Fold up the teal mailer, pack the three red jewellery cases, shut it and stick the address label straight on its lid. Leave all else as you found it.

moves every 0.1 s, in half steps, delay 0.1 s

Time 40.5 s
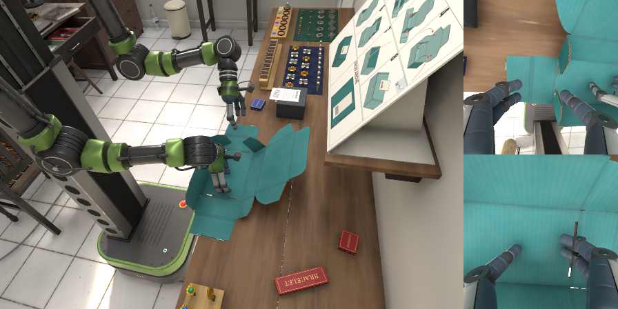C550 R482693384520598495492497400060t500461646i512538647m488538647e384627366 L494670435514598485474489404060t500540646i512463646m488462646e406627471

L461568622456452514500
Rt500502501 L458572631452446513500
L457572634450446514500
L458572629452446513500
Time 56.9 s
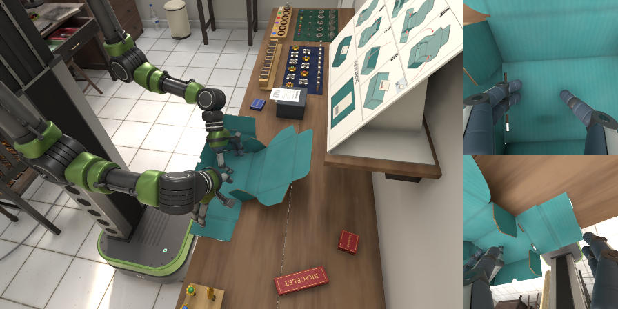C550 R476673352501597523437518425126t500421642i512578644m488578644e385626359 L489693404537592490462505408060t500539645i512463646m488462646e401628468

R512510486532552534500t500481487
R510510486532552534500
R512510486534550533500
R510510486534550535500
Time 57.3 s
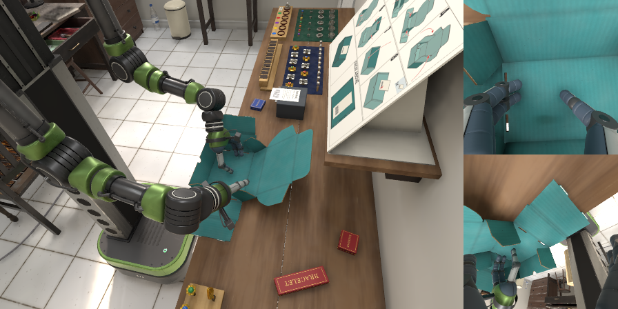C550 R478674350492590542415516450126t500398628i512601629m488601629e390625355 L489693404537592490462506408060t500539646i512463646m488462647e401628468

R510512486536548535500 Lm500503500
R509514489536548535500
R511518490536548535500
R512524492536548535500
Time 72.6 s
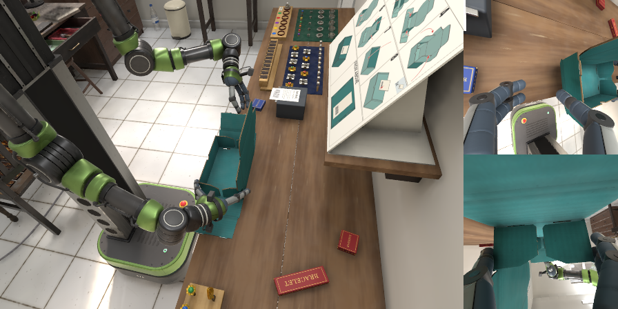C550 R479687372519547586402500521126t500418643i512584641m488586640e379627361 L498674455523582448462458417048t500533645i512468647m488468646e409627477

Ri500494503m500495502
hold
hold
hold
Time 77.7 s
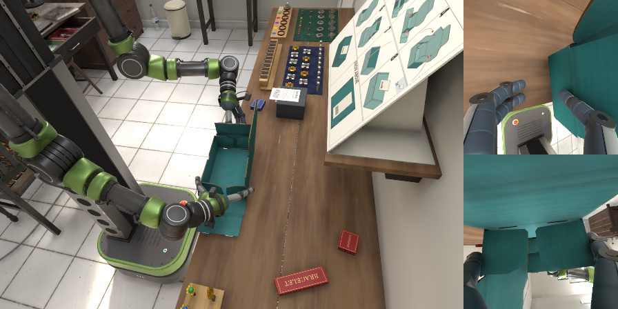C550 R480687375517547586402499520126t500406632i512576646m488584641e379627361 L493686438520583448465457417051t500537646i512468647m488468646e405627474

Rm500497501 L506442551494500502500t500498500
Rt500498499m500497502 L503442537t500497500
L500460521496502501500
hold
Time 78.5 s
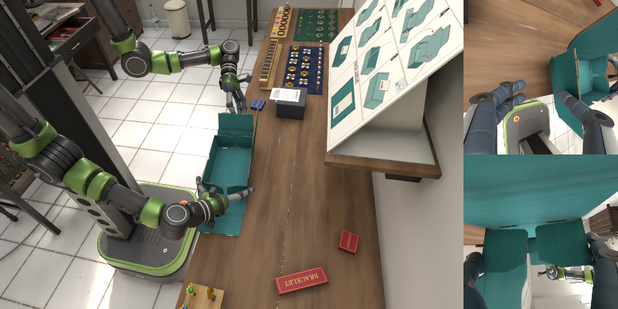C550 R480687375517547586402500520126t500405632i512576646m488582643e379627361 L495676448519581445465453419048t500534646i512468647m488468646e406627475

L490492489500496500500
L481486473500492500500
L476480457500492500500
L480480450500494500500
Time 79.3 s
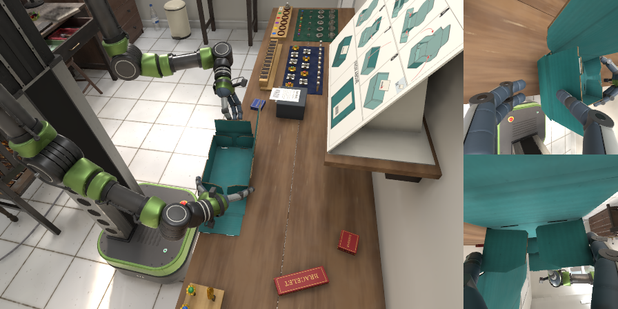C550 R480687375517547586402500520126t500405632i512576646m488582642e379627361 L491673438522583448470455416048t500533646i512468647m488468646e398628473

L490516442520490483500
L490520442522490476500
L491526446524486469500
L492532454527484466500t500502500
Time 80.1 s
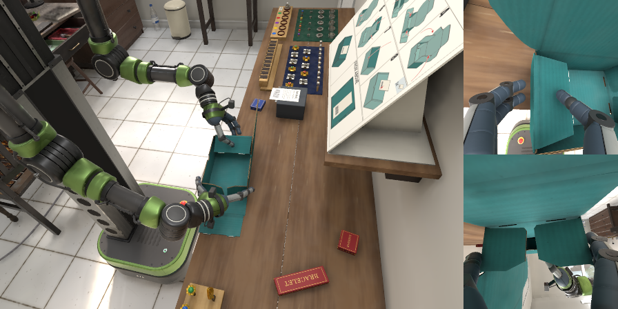C550 R479687375518547586402499520126t500405632i512576646m488582642e379627361 L489682422552582478477489403048t500533645i512468647m488468646e383627476

Rm500496503 L494542506516486470500
Rm500496503
L497512505504496492500t500500501
hold
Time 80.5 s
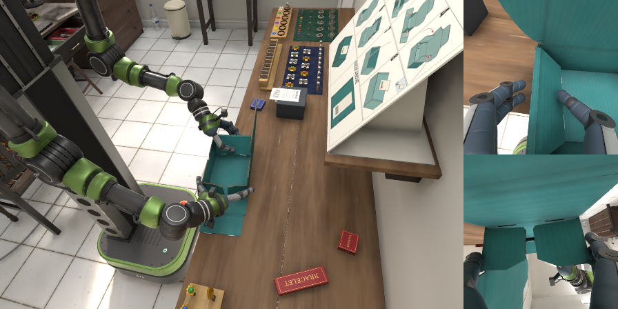C550 R479687375517547586402499520126t500405632i512576646m488581644e379627361 L489688422566575488483500401049t500534645i512468647m488468646e378626480

Rt500501501
hold
Li500503500m500502500
L499502504500500500500i500505500m500504501
L497504505i500505500
R499500503 L498506507499500498500i500506500m500505500
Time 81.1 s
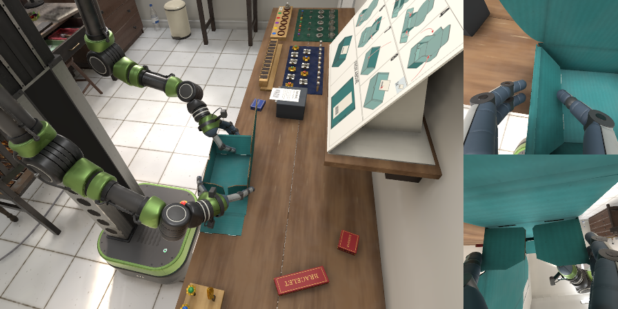C550 R479687375517547586402500520126t500405632i512576646m488580645e379627361 L489688422566574489484500401047t500535646i512470647m488470646e378626480

L497506509i500506500m500506500
L497506509i500505500m500506500
R499500504 L497506509499498498500i500506500m500505500
Li500506500m500506500
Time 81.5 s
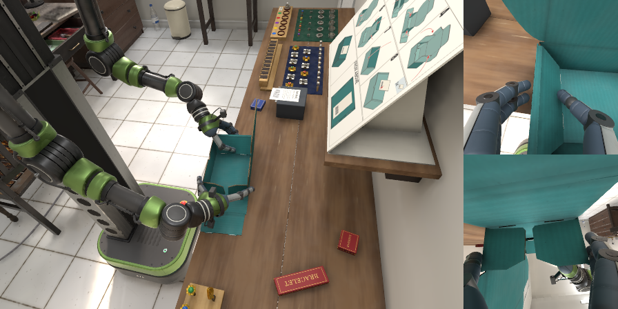C550 R479687375517547586402500520126t500405632i512576646m488579645e379627361 L489689423567573489484500401041t500535646i512477647m488476647e377626480

L497506509i500506500m500506500
R499498503 L497506509501500497500i500506500m500506500
R499498503 L497506509i500506500m500506500
L496506508499500498500i500501500m500506500
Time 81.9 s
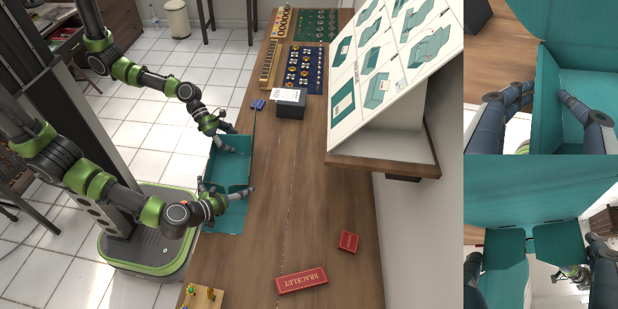C550 R480687376517547586402500520126t500405632i512576646m488579645e379627361 L488689424568572489485500401036t500535646i512482647m488482647e376626480

R499498503 L496506508499500498500m500506499
L496506508t500496499i500504499m500503499
R499498504 L496506508499500498500t500483495i500513495m500510495
L496504508t500472491i500521491m500518492
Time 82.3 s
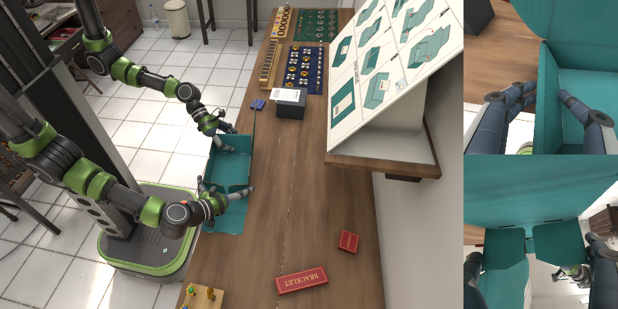C550 R480687376517547586402500520126t500405632i512576646m488579645e379627361 L488690425569571489485500401032t500535646i512485647m488487647e376626480

Lt500470488i500523489m500522489
Lt500478492
L498500501t500477491i500523489m500521490
L499500498500500500500t500479492
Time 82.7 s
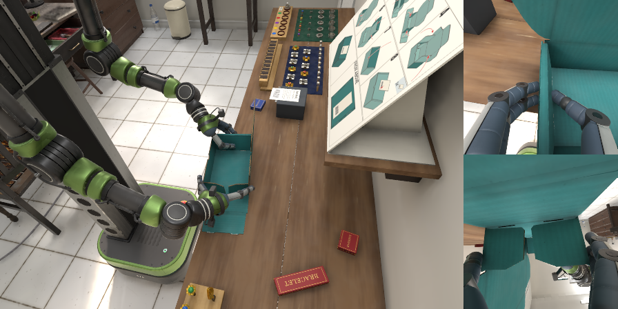C550 R480687376517547586402500520126t500405632i512576646m488579645e379627361 L488690426570571489485500401012t500522642i512492645m488493644e375626480

L499498498i500520491m500518492
Lt500483493
hold
Lt500482493
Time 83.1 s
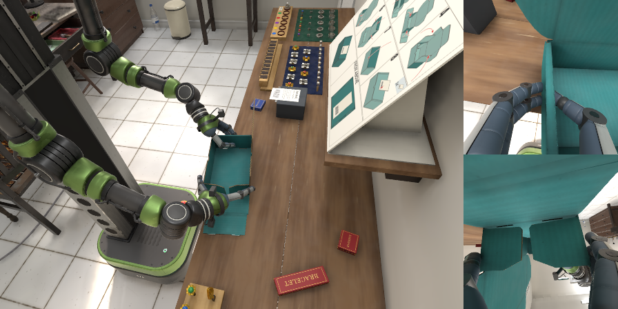C550 R480687376518547586402499521126t500403631i512576646m488579645e379627361 L488691426570571490485500401003t500518642i512497644m488498643e375626481

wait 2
R497500497t500501501m500499500
R497500490t500501500m500499500
R496500480t500499499i500501499m500502499
R495498470499498498500t500497498i500503498m500504498 Lt500483493i500517491m500514493
R492498461t500494496i500505498m500505498 Lt500489496i500512494m500509496
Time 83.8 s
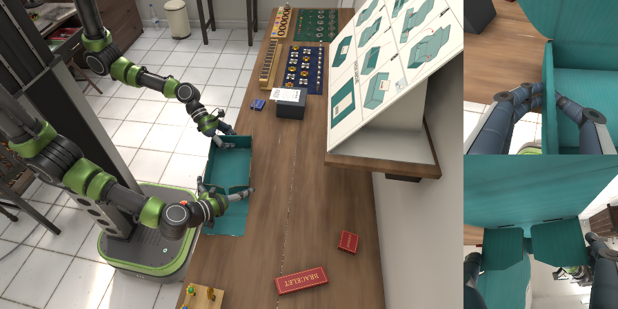C550 R479687375518547586402499520126t500404632i512576645m488579645e379627361 L488691426570571490485500401003t500519642i512498644m488498644e375626481

R491498452t500494496i500513492m500511493
R492500448i500515490m500513490
R492498450t500501501m500510492 Lt500487496i500514493m500512495
R495498464t500505503m500505495
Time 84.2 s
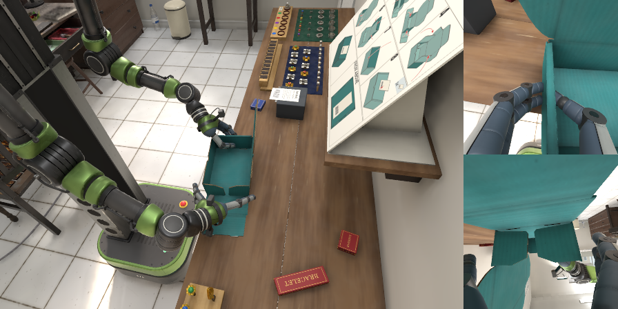C550 R478687369517547586402500520126t500398628i512584641m488587641e381627359 L488690426570571489485500401004t500519643i512498644m488498644e375626481

R496500480t500507505
Rt500506504m500500499
Lt500485495i500514493
hold
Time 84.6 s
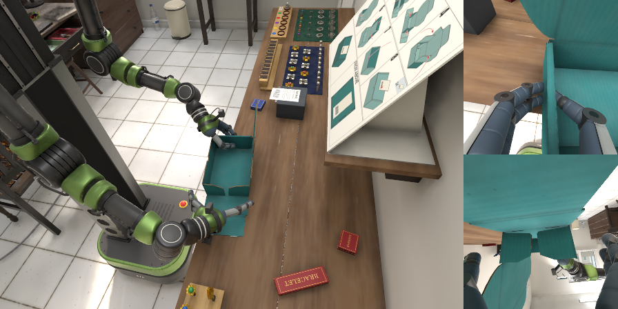C550 R478687363517547586402500520126t500404632i512593634m488593634e382627357 L488690426570571489485500401004t500520643i512498644m488499644e375626480

R498498501
R496498501t500497498i500503498m500503498 L498500501500502500500
R492498501 L497500497500504500500
R485498499 L496500493500510500500
R478498497m500502499 L494500487500516500500t500484494i500516492m500513494
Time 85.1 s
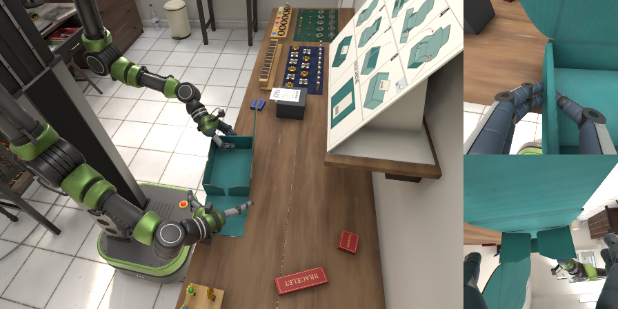C550 R477687363517547586402500520126t500403631i512596633m488595633e382627358 L488690426570571488484500401004t500520643i512498645m488499645e375626480

R475500495 L493500485500518500500t500481492i500518490m500515492
R478500497 L493500485500516500500t500478490i500520488m500517490
R485500505 L494500489500512500500t500477489i500521487m500517490
R495498523
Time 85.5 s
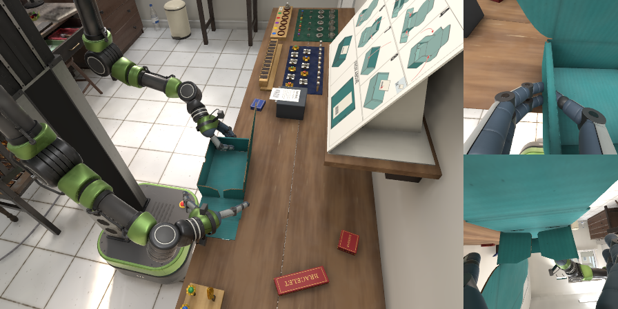C550 R474687362517547586402500520126t500403631i512596633m488596632e379627359 L487690423568571482475500403003t500519643i512498645m488499644e376626480

R504498539 Lt500477490
R509498548
R508498546 Lt500479491i500519489m500515491
R507498540 Lt500482493i500517490m500513493
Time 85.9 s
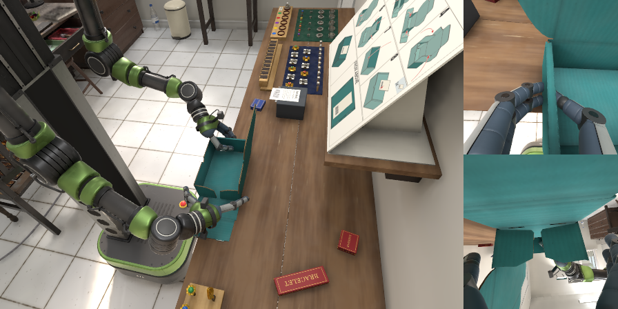C550 R475687368517547586402500519126t500403631i512596633m488596632e377627360 L487690423568571481473500404003t500519643i512499645m488499644e376626480

R505500528 Lt500481493i500518490m500514493
Lt500478491i500520488m500516491
Lt500477489i500521487m500517490
Lt500476489m500518490
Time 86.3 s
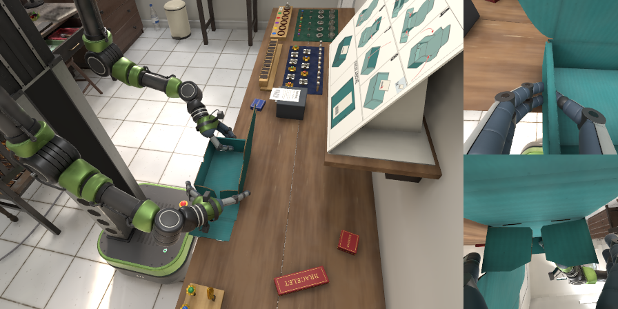C550 R476687372517547586402500520126t500403631i512596633m488596632e377627361 L487690423568571481473500404003t500519643i512499645m488499645e376626479

Li500522487
hold
Rt500504503i500495503m500495503 Lt500482493i500517491m500514493
R501498502t500512508i500488508m500487508 Lt500494498i500506497m500505498
Ri500488508m500488508 Lt500501500i500499500m500499500
R503498501500498500500t500506504i500491506m500491506 Lt500502500i500498500m500498500
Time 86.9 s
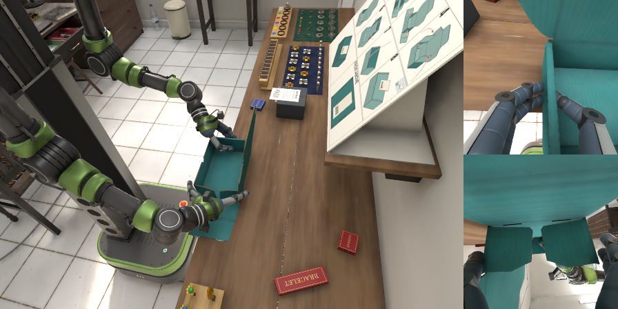C550 R476687372517547586402500520126t500408635i512589637m488589637e377627361 L487690423568571481473500404004t500520644i512498645m488499645e376626479

R503498503t500504502i500497501m500497502 Lt500502500i500498500m500498500
R505500503
R505500503500496500500t500505503i500497501m500496502 Lm500500499
Rm500495503 Lt500498500i500501499
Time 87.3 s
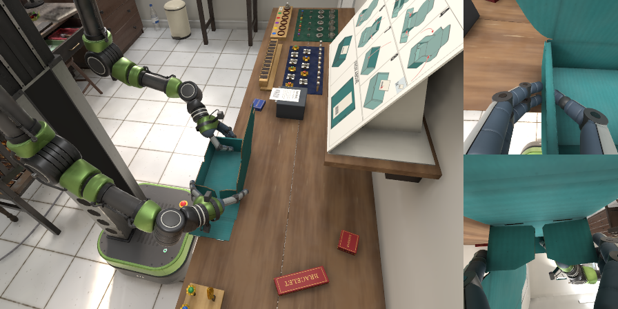C550 R476687372517547587402500519126t500412637i512584640m488587639e377627361 L487690423568571481473500404010t500522644i512495646m488496645e376626479

Lt500496500i500501499
Lt500494500
Lt500494499
Rt500503502 Lt500495499i500502499m500502499
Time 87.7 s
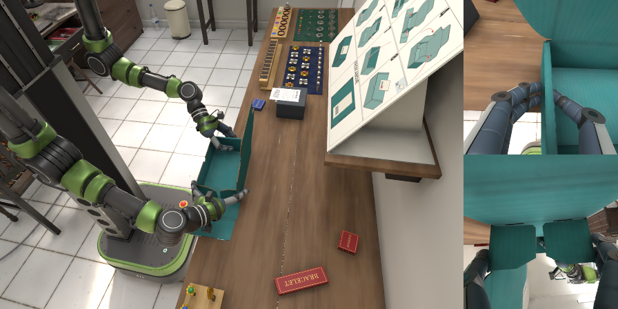C550 R477687372516547587402500518126t500414638i512581641m488584640e379627361 L487690423568571481473500404007t500519644i512494645m488495645e376626479

Lt500495499i500503499
Ri500499501 Lt500495499m500503499
Rt500503502
Rt500504502m500497502 Lt500495498i500504498m500504499
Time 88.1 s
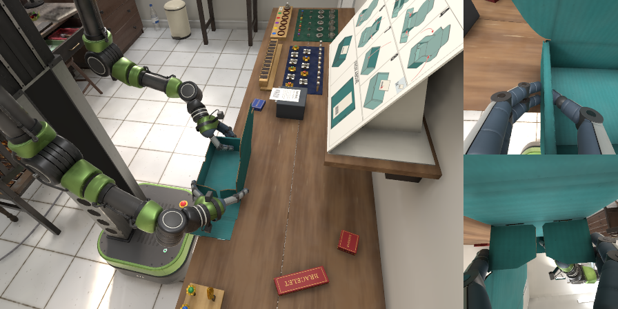C550 R477687372516547587402500518126t500414639i512581642m488584641e379627361 L487690423568571481473500404006t500517644i512494646m488495645e376626479

Ri500499501m500496502 Lt500495498i500505498
Ri500498501 Lt500494498m500505498
hold
Lt500494498i500506498
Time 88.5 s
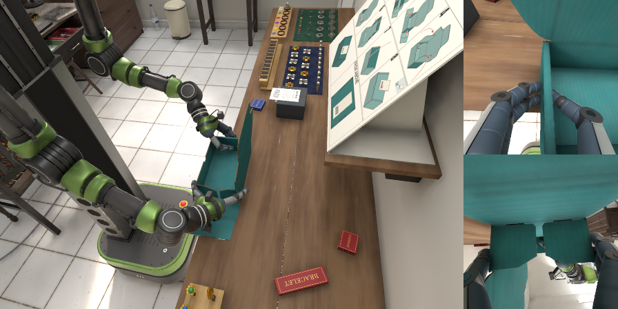C550 R477687372516547587402500518126t500416639i512580642m488583641e378627361 L487690423568571481473500404005t500517644i512494645m488495645e376626479

Lm500506498
Ri500498501 Li500506497
Rm500498501 Lt500493497i500507497
Lm500506497
Ri500497501 Li500507497m500507497
Rt500502501 Lt500492497
Ri500497502m500499501 Lt500497500i500504499m500503499
Lt500491497i500507497m500507497
Lt500484493i500513494m500512494
Rm500498501 Lt500482492i500514493m500514493
Li500515493m500515493
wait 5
R497500497t500501501i500498501m500499501
R495500491t500499500i500499500m500500501
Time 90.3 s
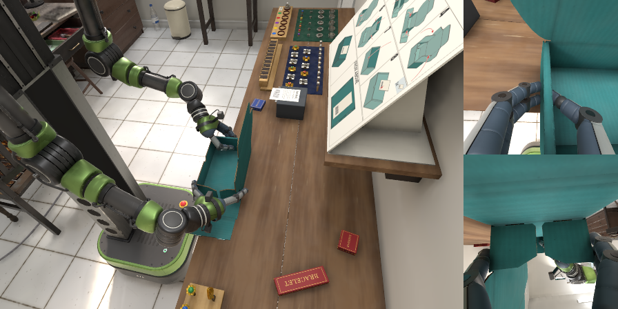C550 R477687372516547587402500518126t500416639i512579643m488583642e379627360 L487691423568571481473500404004t500516644i512494645m488495645e376626479

R494500481t500498499i500502499m500502499
R491498471t500497498i500504498m500503498
R490498461t500496497i500505497m500504496
R487498454t500492494i500512492m500509493
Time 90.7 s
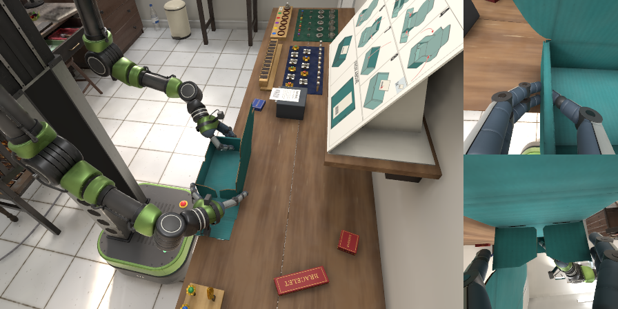C550 R476687369516547587402500518126t500413638i512581642m488584641e379627360 L487691423568571481473500404004t500516644i512495645m488496645e376626480

R485498448t500494496
R486498450t500496497i500508494
R488498464i500504497
Rt500499499
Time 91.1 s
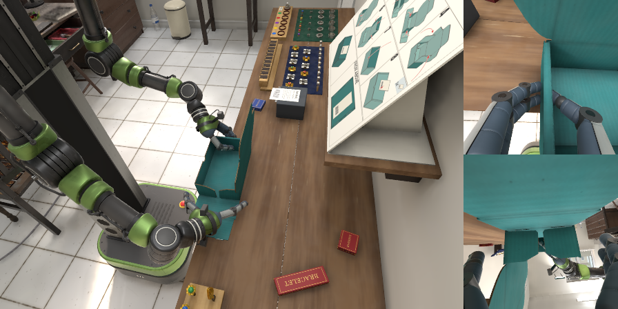C550 R474687361516547587402500518126t500407634i512592635m488592635e380627358 L487691423568571481473500404004t500516644i512495645m488496645e376626480

hold
hold
hold
R458472507489492493500t500504503i500496503m500496503
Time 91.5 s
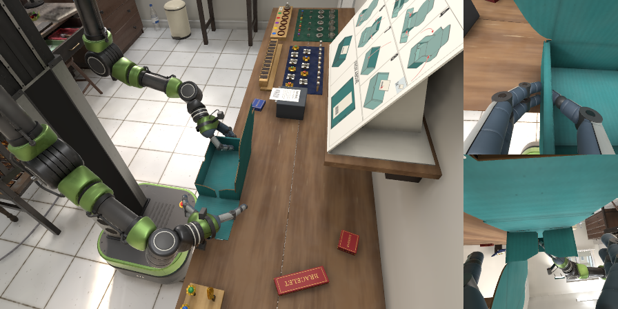C550 R473687359515547587402500518126t500406633i512593634m488593634e381627357 L487691423568571481473500404004t500516644i512495645m488496645e376626480

R424442518479484486500t500512508i500488508m500488508
R423406542470476480500t500512508
R451382562467474475500t500512508i500487508m500487508
R487378576464470472500t500510506i500490506m500490506
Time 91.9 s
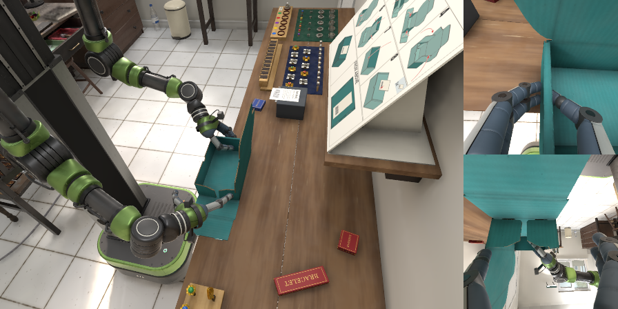C550 R464678363512556582401509509126t500416640i512583641m488583641e371628363 L487690423568571481473500404004t500516644i512495645m488495645e376626480

R509390579460468469500t500505502i500495502m500495502
R523418570457466465500t500501501i500499501m500499501
R525448559454466462500t500507503i500494503m500494503
R525472546452464461500t500502502i500498502m500498502
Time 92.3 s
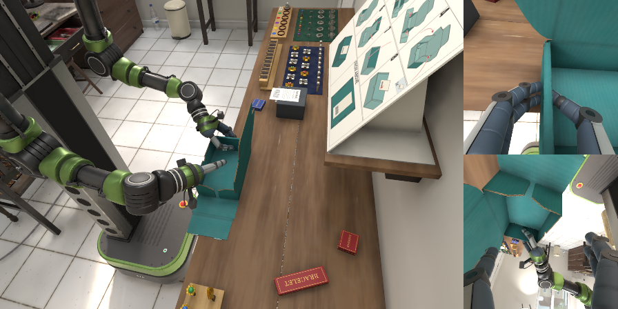C550 R465662374510572569404526487126t500423644i512577645m488576645e363628368 L487691423568571481473500404004t500516644i512495645m488495645e376626479

R524488541450464462500
R524498536450462462500
R524504534450462462500
R525508532450462462500
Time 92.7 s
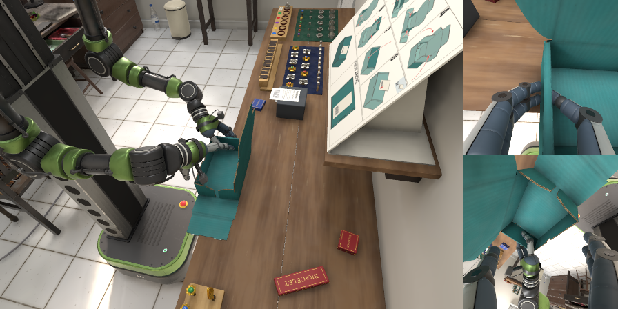C550 R470660380515586548417537459126t500425646i512574647m488574647e363628367 L487691423568571481473500404004t500516644i512495645m488495645e376626479

R525510532450460462500
R525510532452460461500
R526512536452460461500
R530518541452458461500
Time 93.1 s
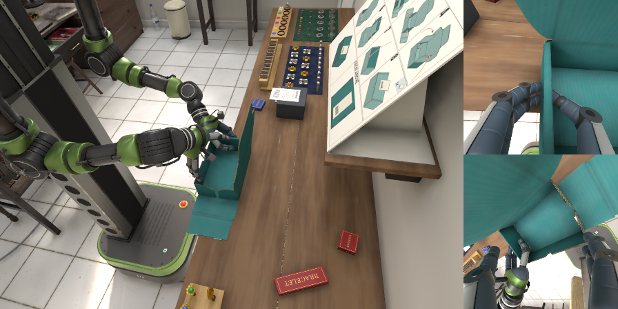C550 R474662385526593527438537431126t500425646i512574647m488574647e364628366 L487691423568571481473500404004t500516644i512495645m488495645e376626479

R537526549453460465500
R551546566464468472500
R559564580477480482500
R549576573
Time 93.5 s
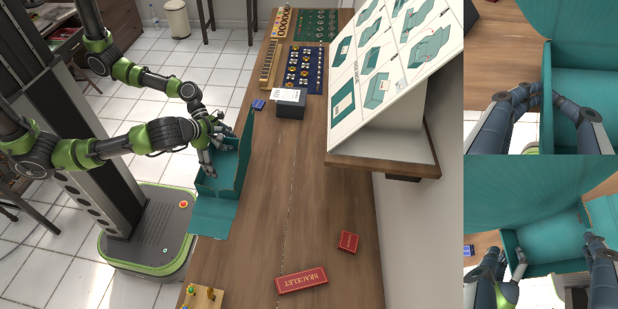C550 R482668393539591511460527413126t500425646i512574647m488574647e366628366 L487690423568571481473500404004t500516644i512495645m488495645e376626479

R531572551
R513552527
R502528512
hold
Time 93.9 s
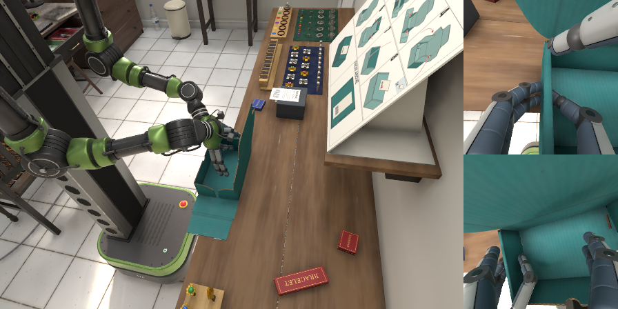C550 R487679401541591509463526411126t500425646i512574647m488574647e372628366 L487691423568571481473500404004t500516644i512495645m488495645e376626479

hold
hold
R499508503 Lt500485494i500512494m500513494
R499518503500502500500 Lt500489496i500509496m500510495
R499524503 Lt500491497i500508497m500508496
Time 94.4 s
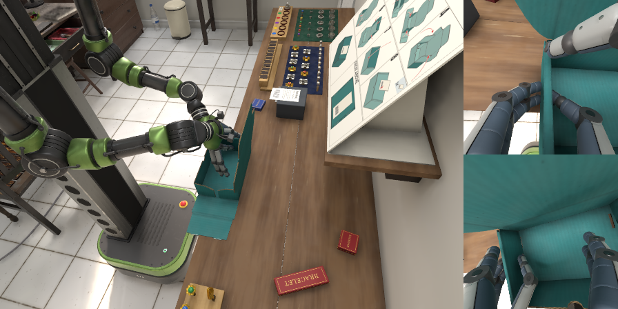C550 R487680402541591509463526411126t500425646i512574647m488574647e373628366 L487691423568571481473500404004t500516644i512495645m488495645e376626479

R497528499 Lt500493498i500506498m500507497
R496526495 Lt500494498i500505498m500506498
R495530491 Lt500495498
R495534491 Li500504498m500505498
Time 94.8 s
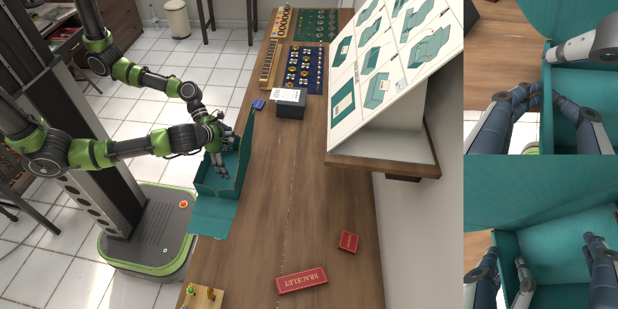C550 R487683402542590510462527411126t500423645i512574647m488574647e373628367 L487690423568571481473500404005t500517644i512494646m488495646e376626479

R495538491t500505502 Lt500496499
R493538492t500509504 Lt500495499i500505498
R493536492t500513506 Lt500494498i500506497m500506497
R494532494t500517508 Li500507497m500507497
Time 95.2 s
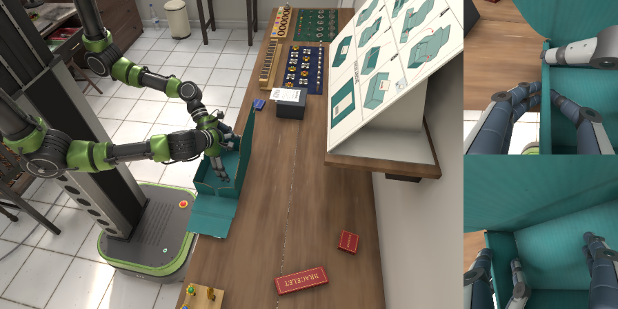C550 R487685401543589512463530412126t500415640i512574647m488574647e372628366 L487690423568571481473500404006t500517644i512493646m488495646e376626479

Rt500512506i500498501m500498501
Rt500515507i500494502m500495502
R496522499t500518508i500492503m500492503 Li500506498m500506497
R498502507i500493502
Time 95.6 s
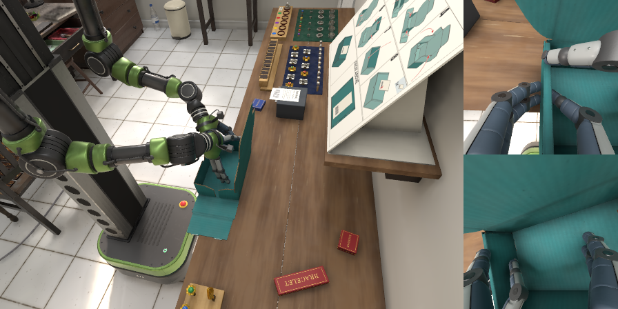C550 R487687400544589514463532413126t500413639i512572648m488573647e372628366 L487690423568571481473500404005t500517644i512494646m488495646e377626479

R498482513
R499462511 Lt500495498i500504498m500505498
R497450503 Lt500497499i500503499m500504499
R497456497t500509504m500499500
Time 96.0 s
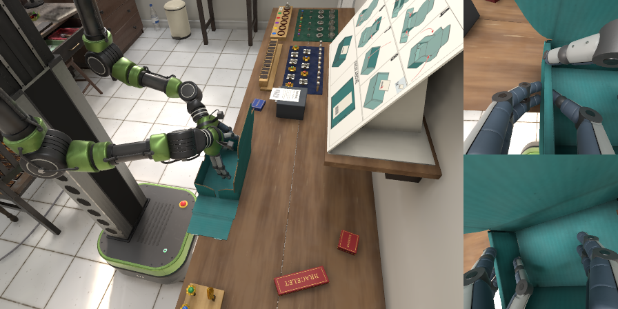C550 R487684401542590512463529412126t500423644i512565650m488566650e372628366 L487691423568571481473500404005t500517644i512494646m488495646e376626479

R497470497t500497499i500509497m500508497
hold
Rt500495498
Lt500495498
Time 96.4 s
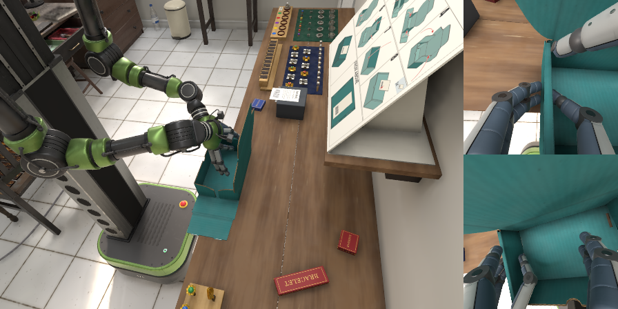C550 R487678401541591509462526411126t500427646i512571648m488571648e372628366 L487690423568571481473500404006t500518645i512494646m488495646e376626479

hold
R484480488t500508500i500492500m500492500 Lt500490497i500507497m500508497
R454446469t500512500i500488500m500488500 Lt500483493i500513494m500513494
R432428438504498501500t500511500i500489500 Lt500480491i500514493m500515492
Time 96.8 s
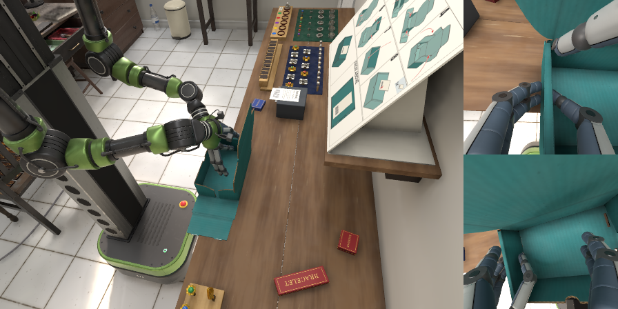C550 R486677400541591509462526411122t500430646i512569647m488569648e372628366 L487690423568571481473500404005t500517644i512495646m488496646e376626479

R419434404509494501500t500511499i500490499m500491499 Li500514493
R421456378515494501500t500511499i500490499m500490499 Lm500515492
R424474361522494497500t500511500i500489500m500490500 Li500514493
R428488355527496491500t500512500i500488500m500489500
